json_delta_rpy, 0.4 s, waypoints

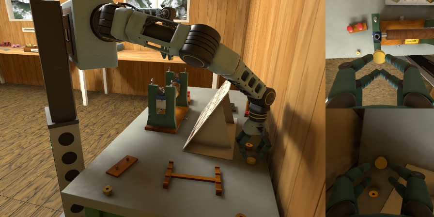R 482 -474 31, 0 1 -100, -87 50 0, 40, tips 18 -28 131, 19 28 131, -19 28 131, -19 -28 131. L 478 152 299, -1 0 -100, -74 -67 0, 23, tips 18 18 131, 19 -21 131, -19 -6 126, -19 6 126. Base. Camera -160 -956 481, 45 82 -36, 88 -48 1

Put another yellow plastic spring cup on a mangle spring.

{"right": {"position": {"x": -1.7, "y": 2.0, "z": -16.6}, "rotation": {"roll": -0.5, "pitch": -0.2, "yaw": 0.0}, "index": {"index_x": 0.0, "index_y": 0.4, "index_z": -0.2}, "middle": {"middle_x": 0.0, "middle_y": 0.0, "middle_z": 0.1}, "ring": {"ring_x": 0.0, "ring_y": -0.3, "ring_z": 0.0}}, "left": {"position": {"x": 0.0, "y": 0.2, "z": 0.0}, "grip": 0.07, "thumb": {"thumb_x": 0.0, "thumb_y": -13.4, "thumb_z": -5.2}, "index": {"index_x": 0.0, "index_y": 23.6, "index_z": -9.0}, "middle": {"middle_x": 0.0, "middle_y": 5.8, "middle_z": -3.3}, "ring": {"ring_x": 0.0, "ring_y": -6.1, "ring_z": -2.8}}, "base": {"forward": 0.0, "left": 0.1, "turn_left": 0.0}}
